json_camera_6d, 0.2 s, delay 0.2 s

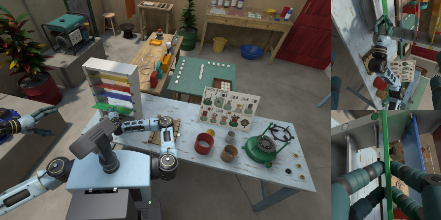R -389 2 1190, -42 -51 75, 19 -86 -48, 0, tips 18 -7 130, 19 9 130, -19 8 131, -19 -7 131. L -564 55 824, 48 -12 87, 28 -92 -28, 112, tips 19 66 131, 19 -66 131, -19 -66 131, -19 66 131. Base. Camera 1098, 3 -68 -73
{"right": {"position": [-0.389, 0.002, 1.190], "rotation": [-0.886, 0.060, -0.460, 0.188, -0.860, -0.475], "gripper": 0.000, "thumb": [0.018, -0.007, 0.130], "index": [0.019, 0.009, 0.130], "middle": [-0.019, 0.008, 0.131], "ring": [-0.019, -0.007, 0.131]}, "left": {"position": [-0.564, 0.055, 0.824], "rotation": [-0.832, -0.377, 0.407, 0.281, -0.919, -0.277], "gripper": 0.112, "thumb": [0.019, 0.066, 0.131], "index": [0.019, -0.066, 0.131], "middle": [-0.019, -0.066, 0.131], "ring": [-0.019, 0.066, 0.131]}, "base": [0.000, 0.000, 0.000]}

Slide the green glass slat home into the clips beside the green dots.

{"right": {"position": [-0.385, -0.008, 1.221], "rotation": [-0.903, 0.064, -0.426, 0.164, -0.863, -0.478], "gripper": 0.000, "thumb": [0.018, 0.014, 0.118], "index": [0.019, -0.022, 0.109], "middle": [-0.019, -0.024, 0.108], "ring": [-0.019, 0.025, 0.109]}, "left": {"position": [-0.564, 0.055, 0.823], "rotation": [-0.832, -0.378, 0.407, 0.282, -0.919, -0.277], "gripper": 0.112, "thumb": [0.019, 0.066, 0.131], "index": [0.019, -0.066, 0.131], "middle": [-0.019, -0.066, 0.131], "ring": [-0.019, 0.066, 0.131]}, "base": [0.000, 0.000, 0.000]}
